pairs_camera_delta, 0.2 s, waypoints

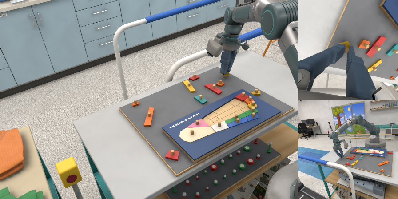R 349 -133 1258, -7 90 44, -72 26 -64, 11. Base. Camera 1508, -11 -81 -58

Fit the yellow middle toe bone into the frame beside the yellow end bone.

position x=-2 y=-10 z=-23 rotation rx=-0.2 ry=-1.2 rz=-0.8 grip=-2 | base forward=+0 left=+0 turn_left=+0.0
